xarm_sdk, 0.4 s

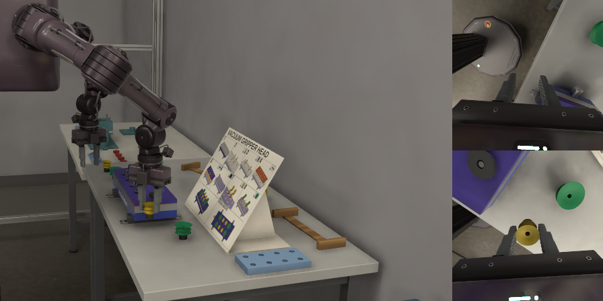R 356 -276 93, 0 0 -100, 71 -70 0, 36. L 252 203 104, 0 0 -100, 95 32 0, 40. Base. Camera -5 -1804 640, 35 91 -23, 94 -35 4
right.set_servo_cartesian([356.3, -276.0, 93.3, 179.9, 0.0, 45.2])
right.set_gripper_position(281)
left.set_servo_cartesian([251.7, 203.1, 104.0, 179.9, 0.2, 108.8])
left.set_gripper_position(307)
base.move(0.0, 0.0, 0.0)

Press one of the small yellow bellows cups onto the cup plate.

right.set_servo_cartesian([357.9, -198.7, 148.0, 179.9, 0.3, 45.3])
right.set_gripper_position(191)
left.set_servo_cartesian([252.2, 203.6, 103.8, 180.0, 0.2, 108.8])
